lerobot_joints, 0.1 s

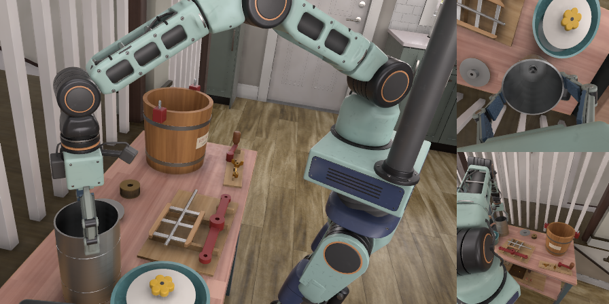R joints -53 60 6 62 -6 58 3, 387 534 167, 0 -1 -100, -83 55 0, 119. Torso joints 439. Base. Camera -119 916 685, 43 -77 -47, -84 -54 11
{"j1.pos": -53.5, "j2.pos": 60.2, "j3.pos": 5.6, "j4.pos": 62.0, "j5.pos": -5.8, "j6.pos": 58.3, "j7.pos": 2.9, "grip.pos": 86, "t1.pos": 439.3, "forward.pos": 0.0, "left.pos": 0.0, "turn_left.pos": 0.0}

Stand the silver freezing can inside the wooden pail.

{"j1.pos": -53.5, "j2.pos": 59.8, "j3.pos": 5.6, "j4.pos": 62.1, "j5.pos": -5.8, "j6.pos": 58.6, "j7.pos": 2.8, "grip.pos": 78, "t1.pos": 439.4, "forward.pos": -0.1, "left.pos": 0.0, "turn_left.pos": 0.0}
